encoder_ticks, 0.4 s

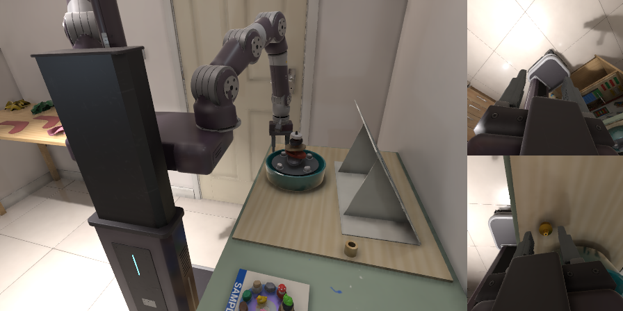R joints 21 58 5 104 1 13 -33, 420 -324 849, 0 0 -100, 20 -98 0, 45. L joints 36 14 22 123 0 21 -1, 295 357 1006, 0 0 -100, 58 -82 0, 66. Torso joints 783. Base. Camera -603 -441 1367, 84 27 -47, 27 -96 -6
2284,2712,2105,3235,2055,2191,1674,45,2453,2202,2300,3449,2051,2289,2042,66,783,0,0,2048

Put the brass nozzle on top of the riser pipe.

2285,2757,2115,3202,2057,2166,1671,45,2454,2202,2301,3449,2050,2289,2042,66,783,0,0,2048
